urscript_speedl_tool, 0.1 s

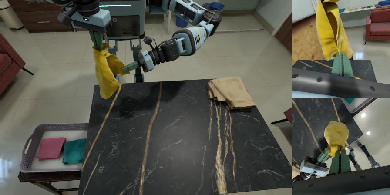R -167 338 472, -1 100 2, -94 -2 35, 2. L -88 469 487, -93 27 -25, -14 37 92, 2. Base. Camera 1471, 1 81 58, 100 -1 0

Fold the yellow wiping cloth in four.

speedl(in_tool([0.002, 0.025, 0.005, 0.17, -0.11, 0.32]), a=5) # right
rq_move(254) # right
speedl(in_tool([-0.004, -0.004, -0.030, -0.07, -0.22, -0.10]), a=5) # left
rq_move(250) # left
set_base([0.000, 0.000, 0.00])
